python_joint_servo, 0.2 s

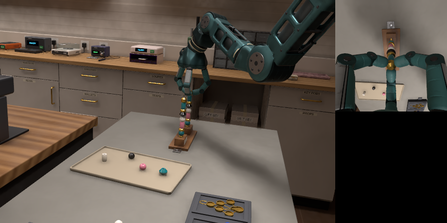R joints 58 31 83 11 -76 164, 375 -438 1019, 0 0 -100, -75 66 0, 14, tips 0 -15 135, 13 8 136, -13 8 136. Torso joints 811. Camera 377 664 1265, 6 -96 -27, -99 -8 6
arm.servo_j([1.017, 0.547, 1.456, 0.195, -1.332, 2.865])
arm.gripper.move(0.014)
arm.move_thumb(0.000, -0.015, 0.135)
arm.move_index(0.013, 0.008, 0.136)
arm.move_middle(-0.013, 0.008, 0.136)
torso.move(0.811)

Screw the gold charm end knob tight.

arm.servo_j([1.026, 0.549, 1.453, 0.245, -1.346, 2.792])
arm.gripper.move(0.012)
arm.move_thumb(0.000, -0.016, 0.135)
arm.move_index(0.012, 0.008, 0.136)
arm.move_middle(-0.012, 0.008, 0.136)
